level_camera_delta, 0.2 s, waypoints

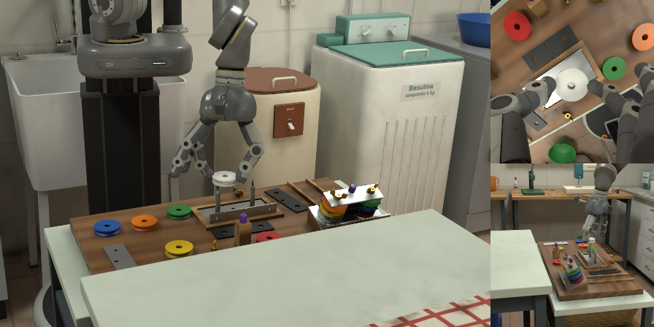R -28 510 1238, -4 98 -21, -98 1 21, 45, tips 0 -36 175, 30 95 176, 0 32 178, -30 95 176. Camera 1439, 1 37 93, 100 -3 0

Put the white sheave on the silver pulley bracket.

R485500506500489501486t500515496i500500500m500478494r500499500
